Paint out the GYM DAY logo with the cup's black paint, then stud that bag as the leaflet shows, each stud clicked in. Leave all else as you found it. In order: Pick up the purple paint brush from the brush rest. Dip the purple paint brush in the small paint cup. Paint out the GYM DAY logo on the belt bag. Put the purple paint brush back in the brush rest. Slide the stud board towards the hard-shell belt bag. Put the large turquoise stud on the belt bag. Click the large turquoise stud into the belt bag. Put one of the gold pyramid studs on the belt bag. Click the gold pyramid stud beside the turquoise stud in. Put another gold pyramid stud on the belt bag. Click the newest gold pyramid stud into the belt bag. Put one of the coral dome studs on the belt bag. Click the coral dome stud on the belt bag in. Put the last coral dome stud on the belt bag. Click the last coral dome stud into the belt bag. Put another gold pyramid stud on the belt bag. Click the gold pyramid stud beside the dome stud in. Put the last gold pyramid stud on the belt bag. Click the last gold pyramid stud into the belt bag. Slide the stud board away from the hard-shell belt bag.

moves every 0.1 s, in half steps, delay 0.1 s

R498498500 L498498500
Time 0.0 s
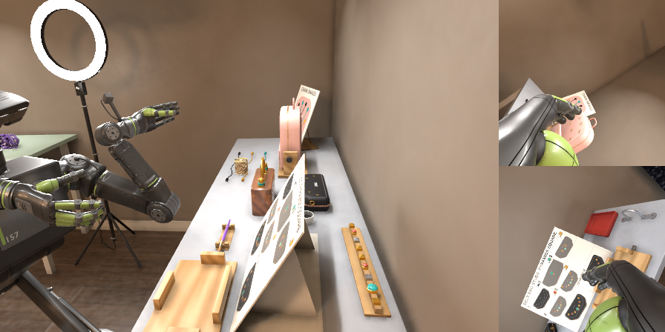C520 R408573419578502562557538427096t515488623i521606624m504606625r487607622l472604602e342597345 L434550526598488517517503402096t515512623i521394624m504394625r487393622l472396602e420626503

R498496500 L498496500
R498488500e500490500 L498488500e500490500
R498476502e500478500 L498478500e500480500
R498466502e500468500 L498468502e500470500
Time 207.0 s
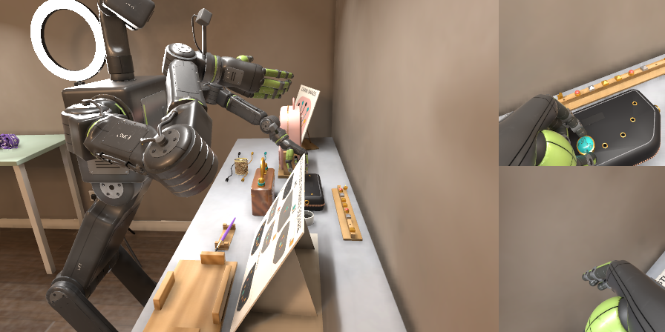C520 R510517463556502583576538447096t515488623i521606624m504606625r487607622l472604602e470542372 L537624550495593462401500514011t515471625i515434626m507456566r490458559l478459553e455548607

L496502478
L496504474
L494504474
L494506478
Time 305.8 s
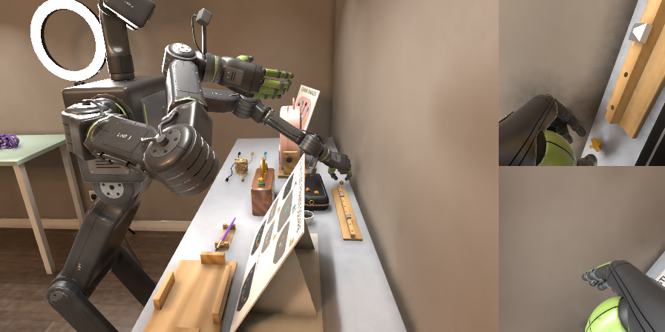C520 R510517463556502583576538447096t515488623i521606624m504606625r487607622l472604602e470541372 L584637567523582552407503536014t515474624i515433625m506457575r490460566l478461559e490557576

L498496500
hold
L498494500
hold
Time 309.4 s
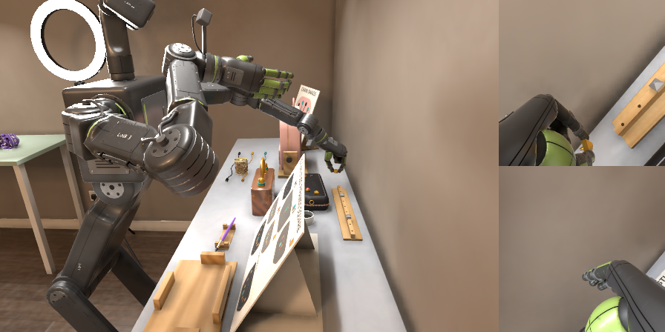C520 R510517463556502583576538448096t515488623i521606624m504606625r487607622l472604602e470541372 L576625560507598520404502526004t514468624i516442625m507456567r490459560l479459554e485546585

L468486466458494509500t501490497i501509497m500499498
L467490462458494509500t501492498i501508498m500499498r499499498l500500498
L467492462458494509500t501491497i501509497m500500498l500500499
L467492462456494509500t501495498i501505498
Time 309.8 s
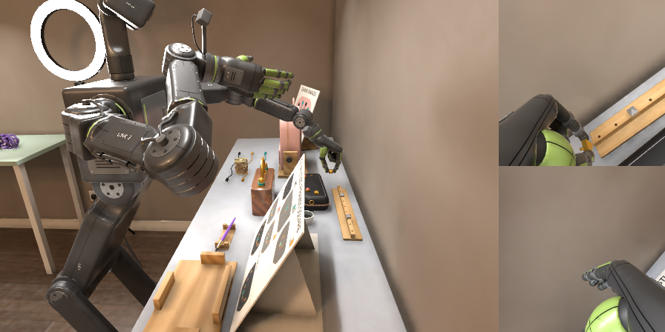C520 R510517463556502583576538448096t515488623i521606624m504606625r487607622l472604602e470541372 L569622552499599489402502521004t514467624i516442625m507455564r490458557l478459552e480547591

L467492462456494507500t501495499m500501501l500500501
L467494460458494507500t501495499i501504499r500500501
L467496462458494509500m500500502l501501502
L469498462458494507500r500500501
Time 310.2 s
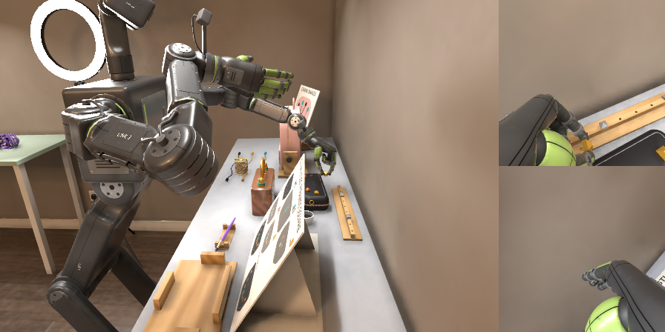C520 R510517463556502583576538448096t515488623i521606624m504606625r487607622l472604602e470541372 L562621543495591458401501516004t514468624i516442625m507456565r490458557l478459552e474552595

L470504466458496507500
L474512470462498507500
L480518476468498504500i500505498m500500501r500500501
L486516482476500502500e494534492
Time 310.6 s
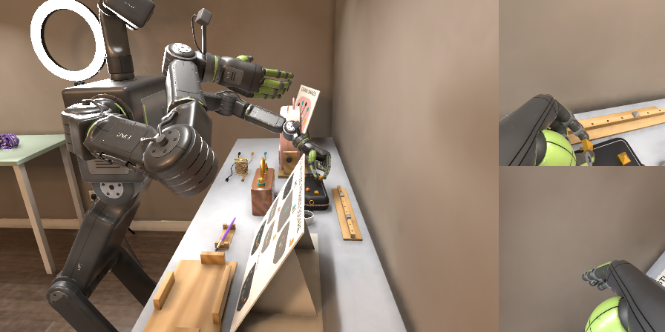C520 R510517463556502583576538447096t515488623i521606624m504606625r487607622l472604602e470541372 L555622534491572431401500512004t514468624i516441626m507455566r490458558l479459553e469563596

L490510488484500500500
L494502492
L496500496498500500500
hold
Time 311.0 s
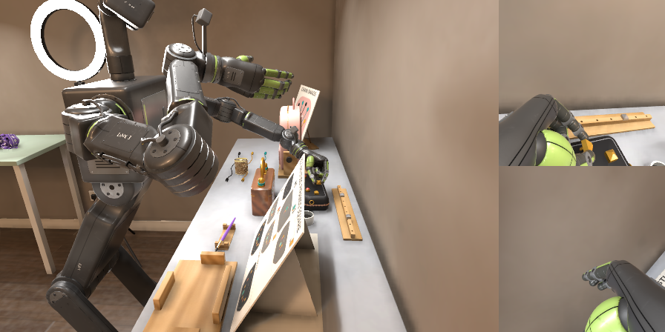C520 R510517463556502583576538447096t515488623i521606624m504606625r487607622l472604602e470542372 L554624531491564424401500512004t514468624i516442625m507455566r490458559l479459554e468566595

hold
L498496498
hold
L498500498
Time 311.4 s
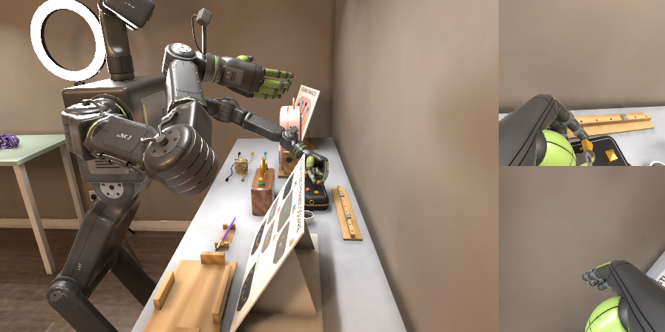C520 R510517463556502583576538447096t515488623i521606624m504606625r487607622l472604602e470541372 L554624531491564424401500512004t514468624i516442625m507455566r490458559l479459554e468566595

L498508498
L498514498
L498516498e496520492
L496512498e498520492
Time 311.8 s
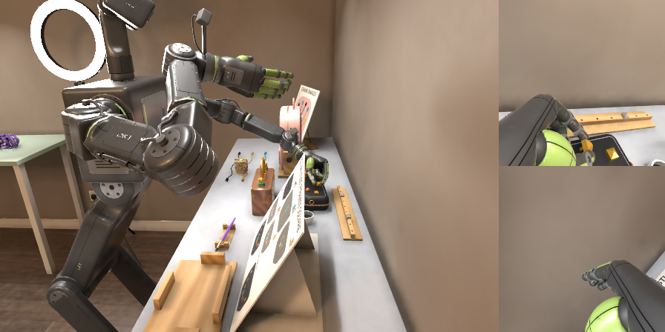C520 R510517463556502583576538447096t515488623i521606624m504606625r487607622l472604602e470542372 L554627531491564424401500512004t514468624i516442625m507455566r490458559l479459554e468569594

hold
hold
Lt500496499
hold
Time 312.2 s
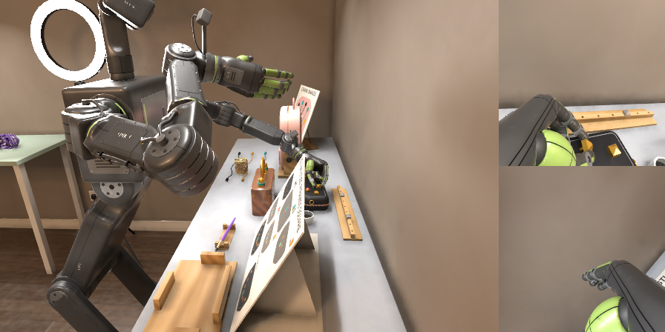C520 R510517463556502583576538447096t515488623i521606624m504606625r487607622l472604602e470541372 L554628531491564424401500512004t514468624i516442625m507455566r490458559l479459554e468570594

hold
Lt500497499i501503499
Lt500499500i500501500
Lt500501500i500499500
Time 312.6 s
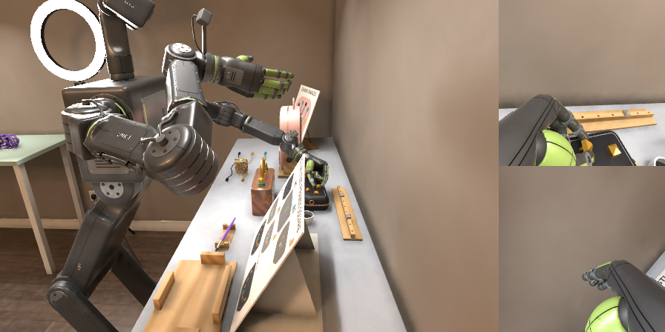C520 R510517463556502583576538447096t515488623i521606624m504606625r487607622l472604602e470541372 L554628531491564424401500512005t513468624i516442625m507455566r490458559l479459554e468570594

Lt500503500i499497500
Lt500505500i499495500
Lt501506500i499493500m500500502r500501503l500500502
Lt502503500m500499503r500501504l500500503
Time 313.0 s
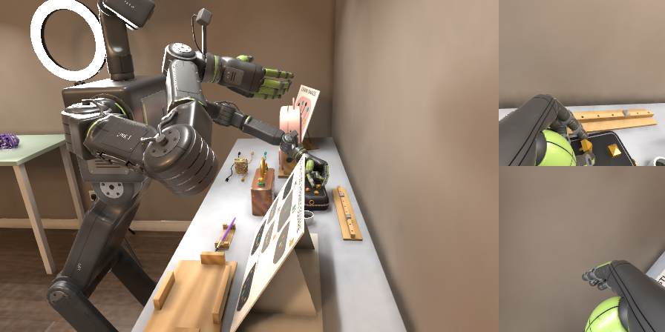C520 R510517463556502583576538447096t515488623i521606624m504606625r487607622l472604602e470541372 L554628531491564424401500512011t513472624i515437625m507455567r490458559l479460554e468570594

Lm499499504r500501504l500500503
L498496500m499500502r500501503
L498486498m500500502r500500502l500500503
L498476498504500500500m500500502r500500502
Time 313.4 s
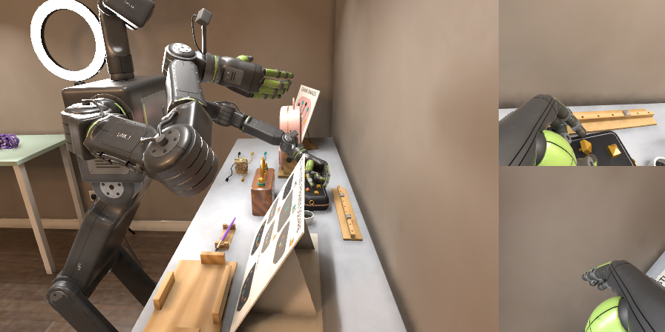C520 R510517463556502583576538447096t515488623i521606624m504606625r487607622l472604602e470541372 L554628531491564424401500512015t515474624i515433625m506455570r490459564l478460557e468569594

L498478496514500498500l500501501
L498486496522500498500l501501500
L498488492532500498500m500501501l501501500
L498488492538500497500
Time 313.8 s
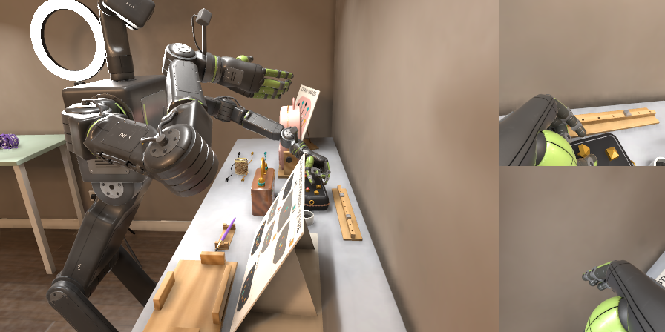C520 R510517463556502583576538447096t515488623i521606624m504606625r487607622l472604602e470541372 L554625531492573432401500512015t515474624i515433625m506455572r490459566l479461559e470560596

L498486492540500495500m500501501l500500501
L496488492540500495500m500500501e532430490
L494490492540500497500m500500501e532442484
L496492492542500497500m500500501e524468484
